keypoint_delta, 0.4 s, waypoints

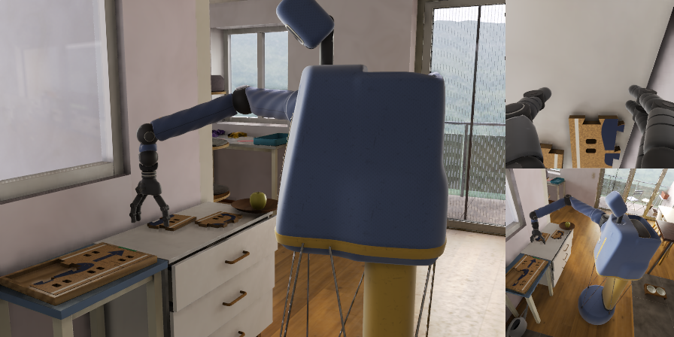R -430 583 2054, 0 100 0, -89 0 46, 135, tips 0 -80 177, 15 78 179, -15 78 178. Base. Camera 653, 0 18 98, 100 1 0

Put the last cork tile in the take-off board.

R561517658509501508493500495t500499500i500499500m500500500 B500500500
